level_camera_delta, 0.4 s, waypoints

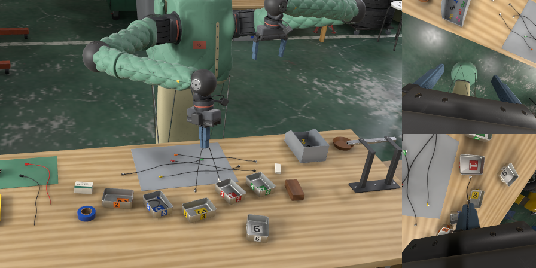R 83 921 1449, 10 96 -26, 74 -25 -63, 2. L 329 779 1921, 0 100 0, -92 0 -39, 110. Camera 1123, 4 52 85, 100 -8 0

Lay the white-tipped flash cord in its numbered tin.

R613499388475458508502 L500500500500500500500
